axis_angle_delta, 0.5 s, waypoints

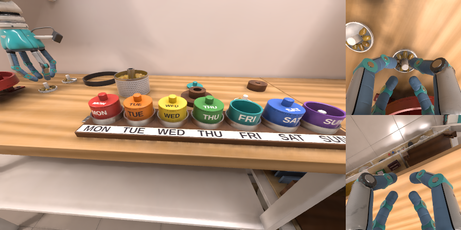R 283 -682 132, 0 1 -100, 79 62 1, 29, tips 0 -22 123, 21 0 123, 0 21 123, -21 0 123. L 360 594 50, 0 -1 -100, 2 -100 1, 30, tips 0 22 123, 22 0 123, 0 -21 123, -22 0 123. Base. Head 24 34. Camera 157 36 172, 76 33 -56, 40 -92 0

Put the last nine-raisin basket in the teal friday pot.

right position: 0.0 0.0 0.0; gripper: 2.9; thumb: 0.0 0.0 -0.1; index: 0.0 0.0 0.0; middle: 0.0 0.0 0.0; ring: 0.0 0.0 -0.1
left position: -0.3 0.0 -1.2; rotation: 0.78 -0.30 0.54 0.9; gripper: 2.0; thumb: 0.0 -0.5 0.0; index: -0.5 0.0 0.0; middle: 0.0 0.5 0.0; ring: 0.5 0.0 0.0
base: 0.0 0.0 0.0
head: -0.1 0.0
